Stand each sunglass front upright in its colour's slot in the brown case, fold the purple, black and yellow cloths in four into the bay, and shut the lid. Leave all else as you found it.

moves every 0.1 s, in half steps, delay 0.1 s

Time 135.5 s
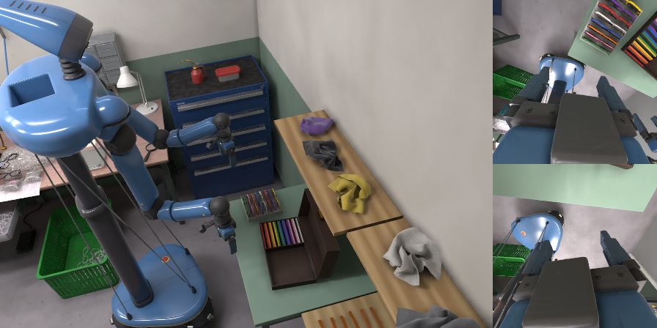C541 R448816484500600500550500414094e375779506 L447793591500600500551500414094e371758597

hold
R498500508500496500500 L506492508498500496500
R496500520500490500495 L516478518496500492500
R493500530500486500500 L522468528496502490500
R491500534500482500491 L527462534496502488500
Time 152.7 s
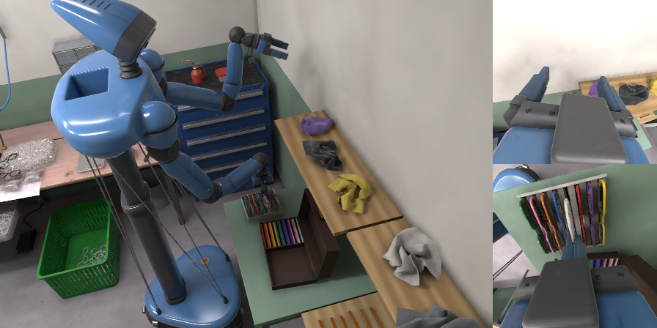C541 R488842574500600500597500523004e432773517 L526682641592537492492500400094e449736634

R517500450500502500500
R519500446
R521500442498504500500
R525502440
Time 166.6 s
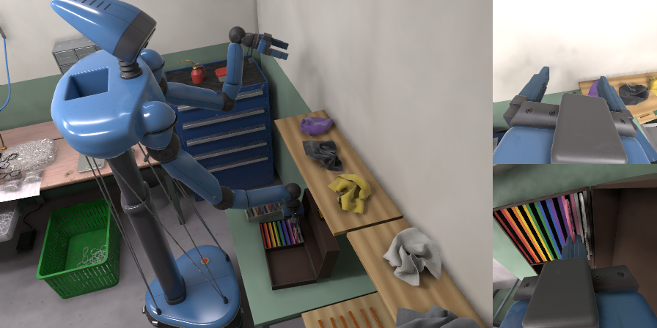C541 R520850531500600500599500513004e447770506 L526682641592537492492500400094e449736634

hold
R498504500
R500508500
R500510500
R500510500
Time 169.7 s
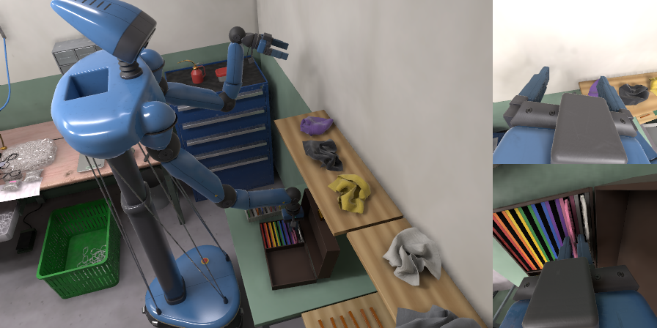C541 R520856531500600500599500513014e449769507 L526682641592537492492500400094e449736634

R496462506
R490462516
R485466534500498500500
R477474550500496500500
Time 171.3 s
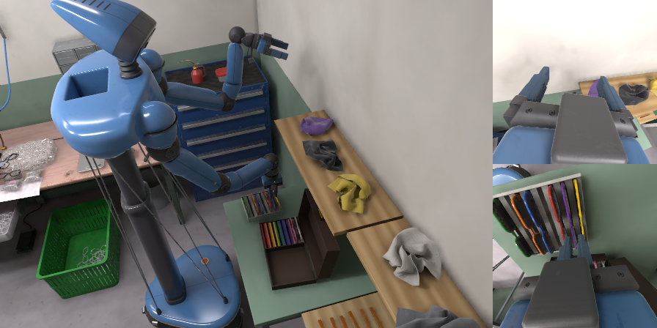C541 R498847580500600500597500524014e443766527 L526682641592537492492500400094e449736634

R494520512
hold
hold
R498510498
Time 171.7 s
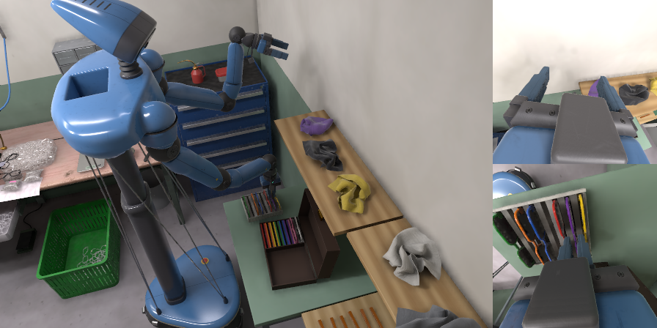C541 R497850582500600500597500524014e443765528 L526682641592537492492500400094e449736634

R500520498
R500526500
R500528500
R500524500
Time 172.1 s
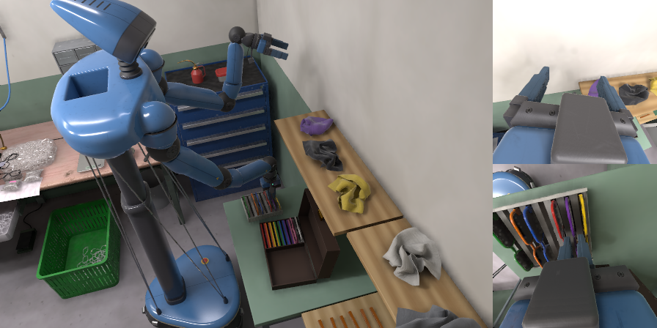C541 R497854582500600500597500524014e445764530 L526682641592537492492500400094e449736634

R500518500
hold
hold
hold
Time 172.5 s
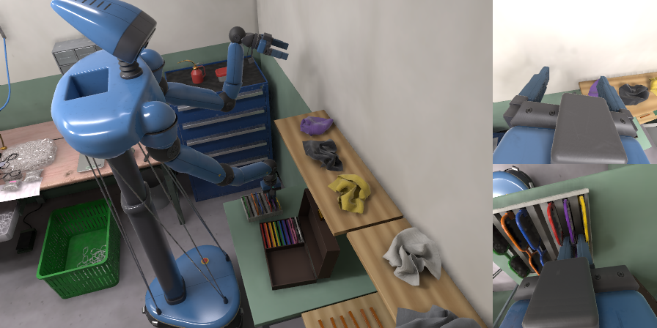C541 R497858582500600500597500524014e447761532 L526682641592537492492500400094e449736634

hold
R500500500500500500496
hold
hold
hold
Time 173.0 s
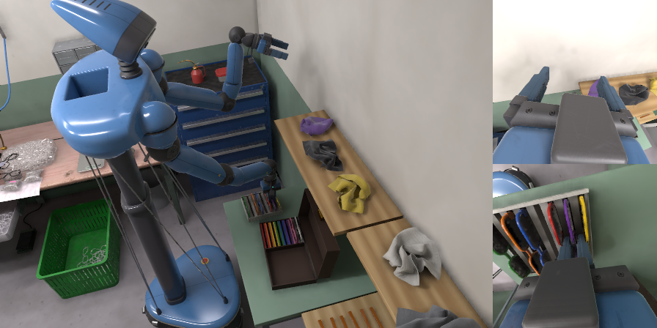C541 R497858582500600500597500524013e447761532 L526682641592537492492500400094e449736634

R498500498500500500497
hold
R500500500500500500497
R500500500
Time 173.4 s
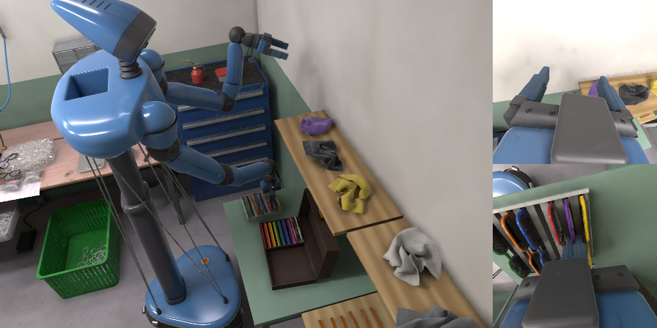C541 R497858582500600500597500524004e447761532 L526682641592537492492500400094e449736634

hold
R500500500500500500506
hold
hold
hold
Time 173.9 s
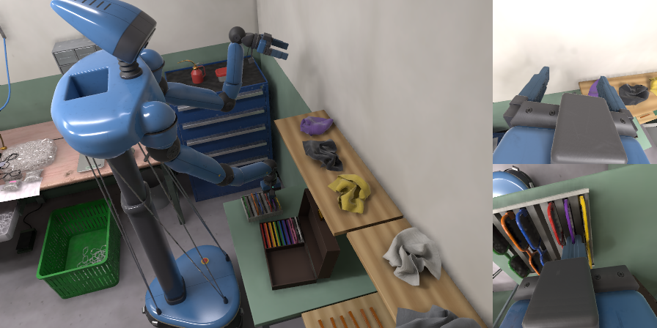C541 R497858582500600500597500524004e447761532 L526682641592537492492500400094e449736634

hold
hold
R500492500
R500482500
R500472500
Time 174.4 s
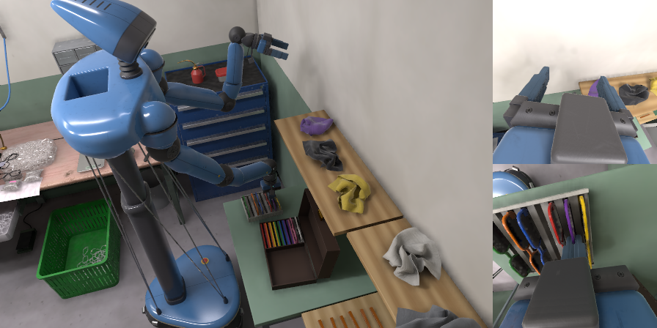C541 R497856582500600500597500524004e446763531 L526682641592537492492500400094e449736634

R500462500
R500454500
R500450498
R502454490
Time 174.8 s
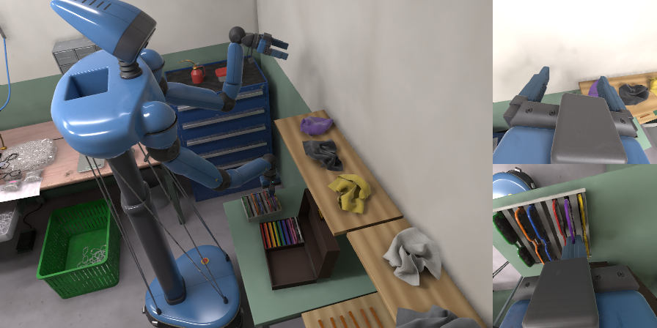C541 R497847582500600500597500524004e442766527 L526682641592537492492500400094e449736634

R506462480
R511472462
R519480448500504500500
R521490436500506500500
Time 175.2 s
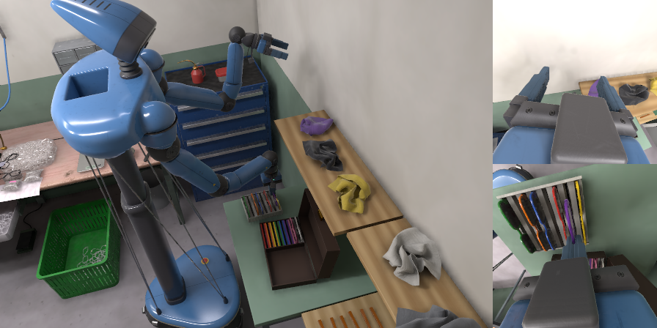C541 R499840574500600501597499523004e440769521 L526682642592537492492500400094e449736634

R523496428498506500500
R525498426498506500500
R527498424
R527500422500504500500
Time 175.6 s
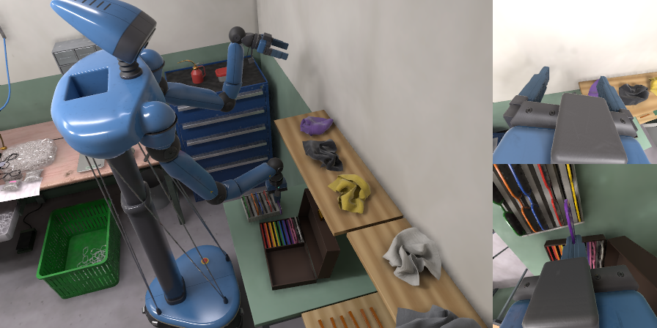C541 R505839558500600500598500519004e439772513 L526682641592537492492500400094e449736634

R527500422500506500500
R525500424500508500500
R523504428498506500500
R523506434498504500500
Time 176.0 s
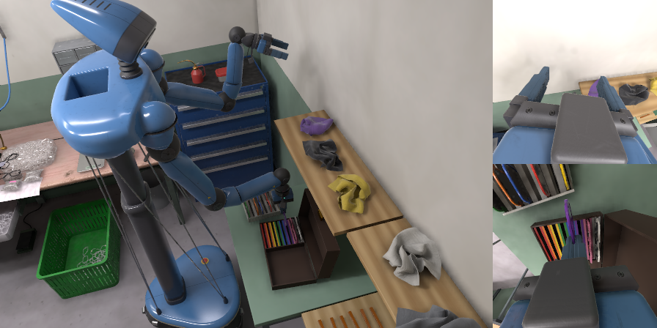C541 R511840541500600500599500514004e438773507 L526682641592537492492500400094e449736634

R521512442
R515520456
R509528470
R504528486
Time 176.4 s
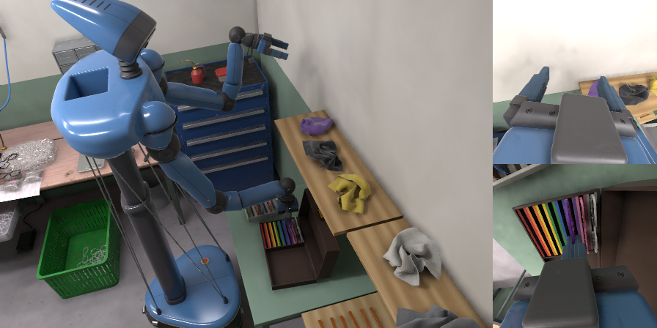C541 R514844530499600500599501514004e440773504 L526682641592537492492500400094e449736634

R502524496
R500522500
R498522500
hold
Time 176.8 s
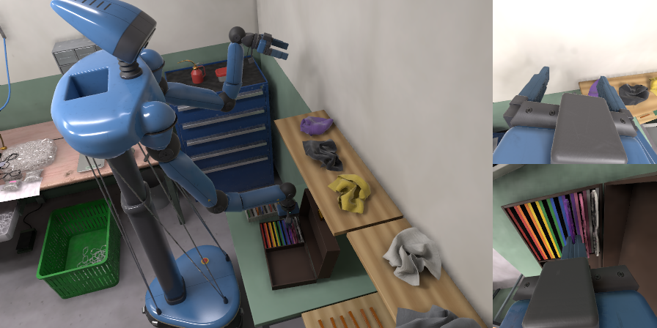C541 R514850530500600500599500513004e441773505 L526682641592537492492500400094e449736634

R500504500
R500500500
hold
hold
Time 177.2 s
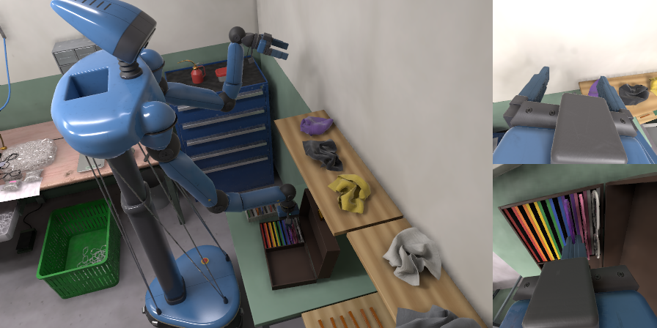C541 R514850530500600500599500514004e441773505 L526682641592537492492500400094e449736634

hold
R500502500
R500506500
R500510500
R500510500
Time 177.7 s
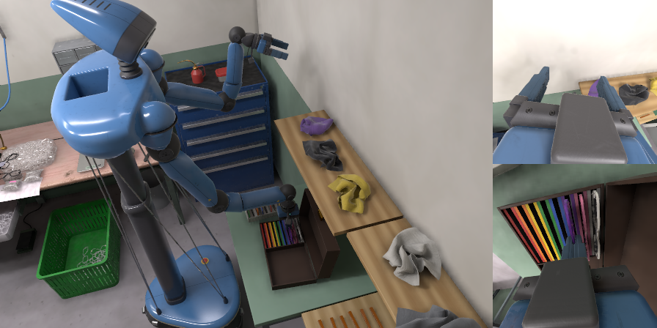C541 R515851530500600500599500514004e441773505 L526682641592537492492500400094e449736634

R498510500
R500510500
R500510500
R500510500
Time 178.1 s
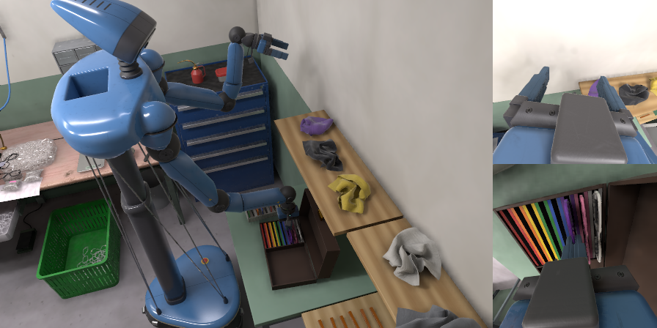C541 R514854530500600500599500514004e442772505 L526682641592537492492500400094e449736634

R500510500
R500510500
R500510500
R500510500
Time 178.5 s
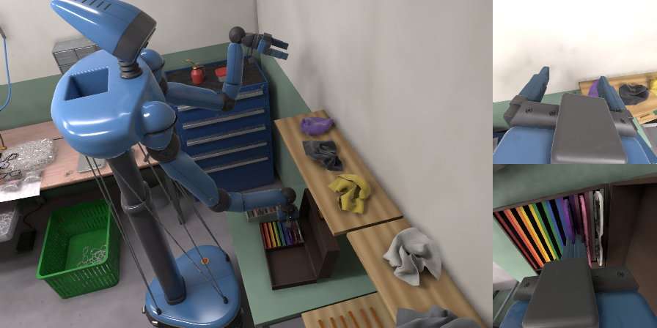C541 R514857530500600500599500513004e443772505 L526682641592537492492500400094e449736634

R500510500
R498506500
hold
hold
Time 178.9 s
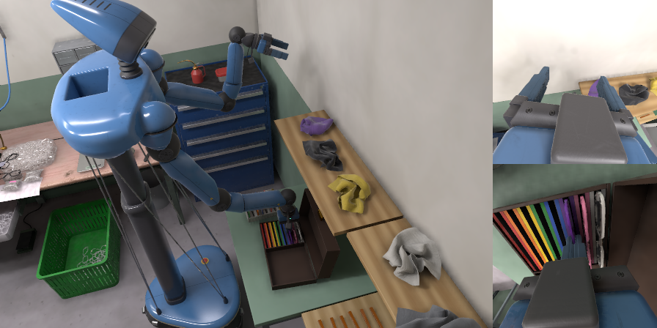C541 R514858530500600500599500513004e444771506 L526682641592537492492500400094e449736634

R500500500500500500514
R500500500500500500510
hold
hold
hold
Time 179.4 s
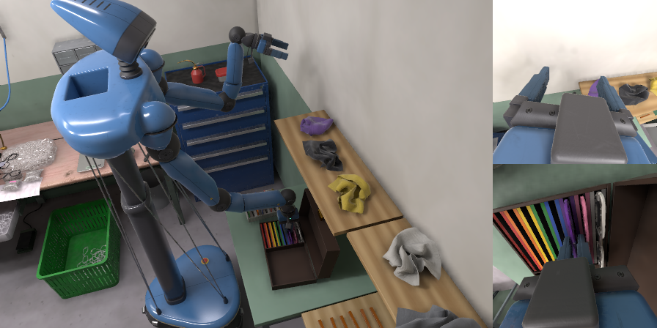C541 R514858530500600500599500514014e444771506 L526682641592537492492500400094e449736634

hold
R500492500
R500482500
R498474500
R498468500
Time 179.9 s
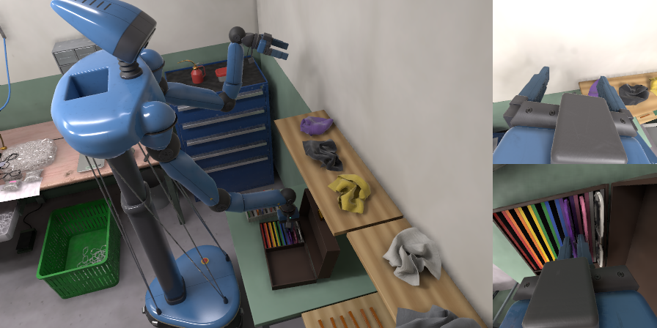C541 R514856530500600500599500513014e443772505 L526682641592537492492500400094e449736634

R496462504
R490462512
R480468526
R473474538500498500500
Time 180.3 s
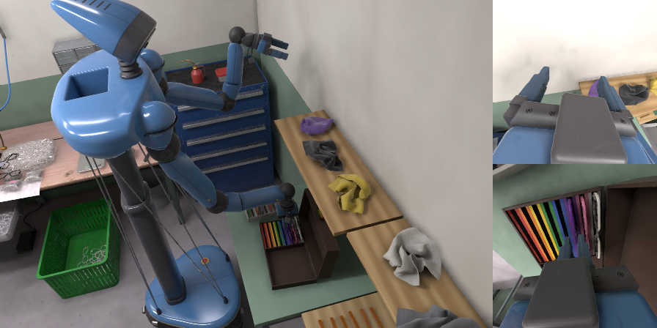C541 R513848532500600500599500513014e439773505 L526682641592537492492500400094e449736634

R465484549500496500500
R459492557500496500500
R457494561500494500500
R455498563
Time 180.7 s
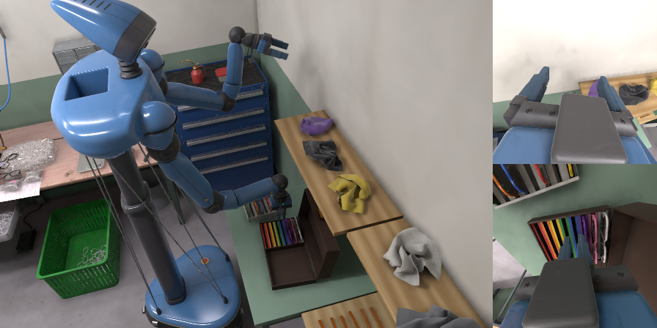C541 R505844544500600500599500516014e434775507 L526682641592537492492500400094e449736634

R453500565502496502500
R453498565502494502500
R453498565500494500500
R453498565500494500500
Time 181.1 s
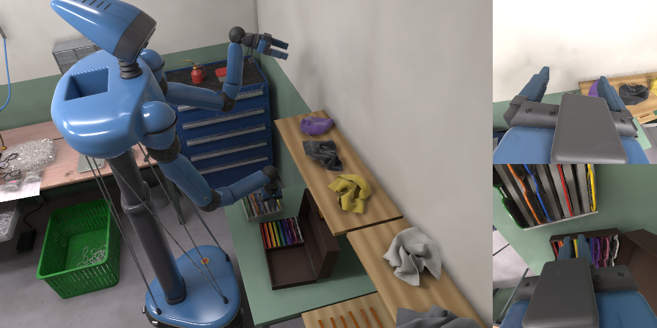C541 R494844558500600500598500520014e431775511 L526682641592537492492500400094e449736634

R455498563
R457502559500496500500
R461510553
R467516545502498500500
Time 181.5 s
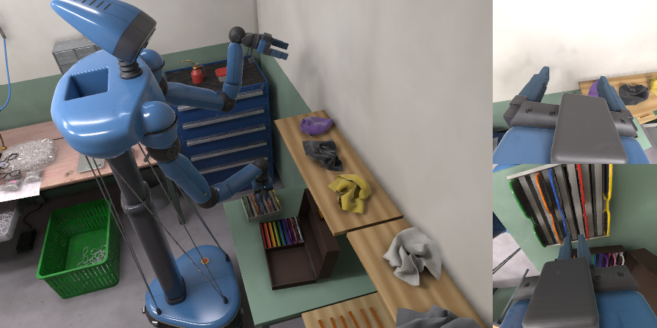C541 R484845572500600499597500524014e429774515 L526682641592537492492500400094e449736634

R479524532
R486528520
R492518508
hold
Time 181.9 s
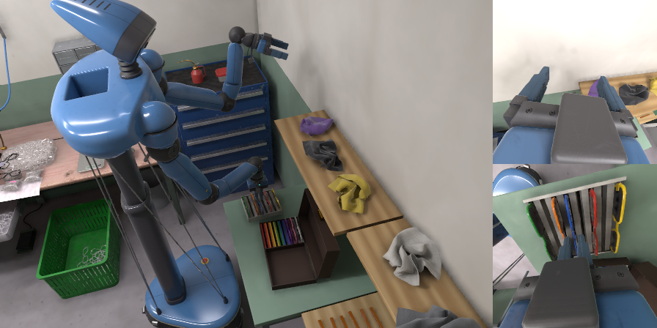C541 R480849578500600500597500524014e430773518 L526682641592537492492500400094e449736634

hold
hold
R500500500
R500506500
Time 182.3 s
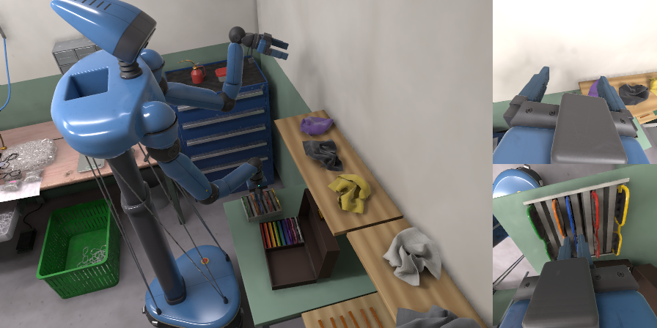C541 R480850578500600500597500524014e430773518 L526682641592537492492500400094e449736634

R500514500
R500522500
R500526500
R500526500
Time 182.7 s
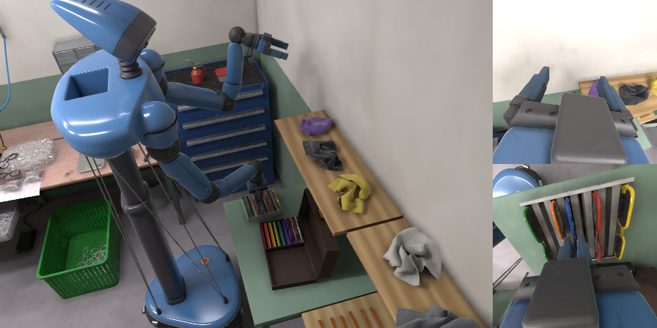C541 R480854578500600500597500524014e430773519 L526682641592537492492500400094e449736634

R500522500
R500514500
R500504500
hold
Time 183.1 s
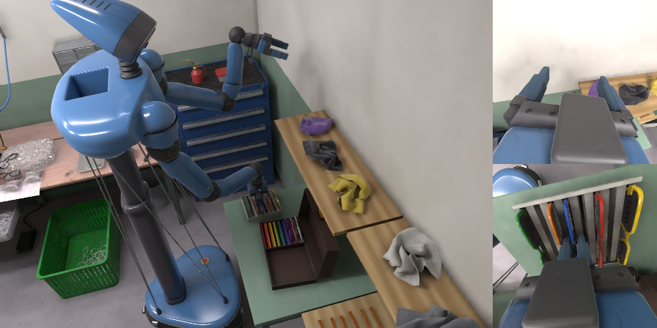C541 R480858578500600500597500524014e431772520 L526682641592537492492500400094e449736634

hold
R498500498500500500496
hold
R500500500
hold
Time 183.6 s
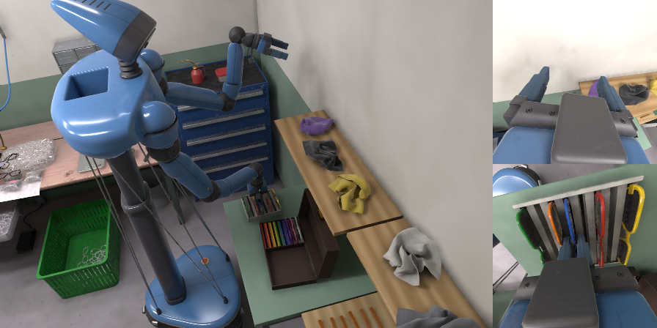C541 R480858578500600500597500524014e431772520 L526682641592537492492500400094e449736634

hold
R500498500500500500497
hold
R500500500500500500497
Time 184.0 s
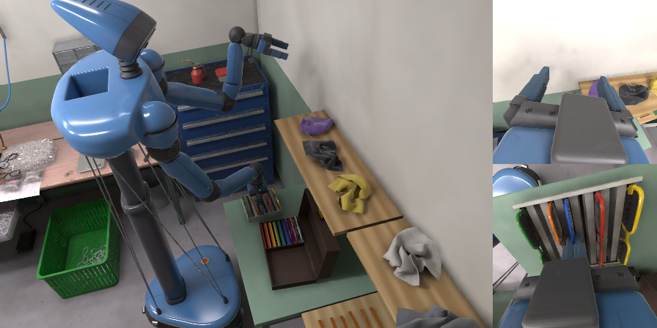C541 R480858578500600500597500524004e431772520 L526682641592537492492500400094e449736634

hold
hold
R500500500500500500506
hold
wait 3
